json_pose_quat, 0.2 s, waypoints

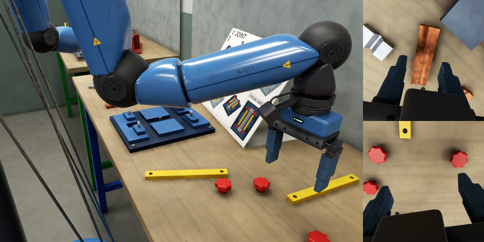R 374 -483 981, 0 0 -100, 0 -100 0, 94. L 422 346 894, 0 0 -100, 34 -94 0, 46. Base. Camera -58 -713 1303, 53 72 -45, 81 -59 1
{"right": {"position": [0.374, -0.483, 0.981], "rotation": [0.000, -1.000, 0.001, 0.000], "gripper": 0.094}, "left": {"position": [0.422, 0.346, 0.894], "rotation": [0.000, 0.985, 0.172, 0.000], "gripper": 0.046}, "base": [0.000, 0.000, 0.000]}

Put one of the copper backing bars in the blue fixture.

{"left": {"position": [0.422, 0.346, 0.886]}}
